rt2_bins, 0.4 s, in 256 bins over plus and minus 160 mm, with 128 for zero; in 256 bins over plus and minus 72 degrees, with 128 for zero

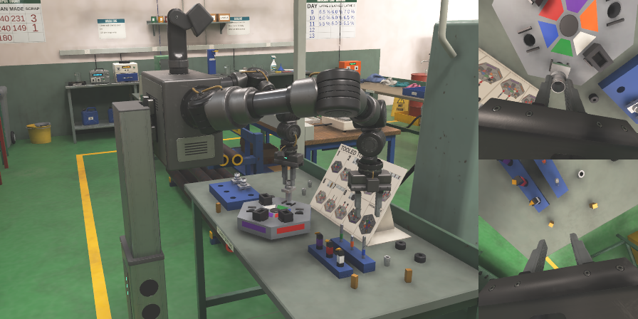R 470 -451 232, 0 0 -100, 92 -38 0, 44. L 498 98 154, 1 0 -100, -49 87 -1, 24. Base. Camera -315 -1487 751, 34 90 -27, 93 -36 -2

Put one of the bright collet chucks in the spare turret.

0 128 128 128 128 128 128 153 128 128 102 128 128 128 254 128 128 128
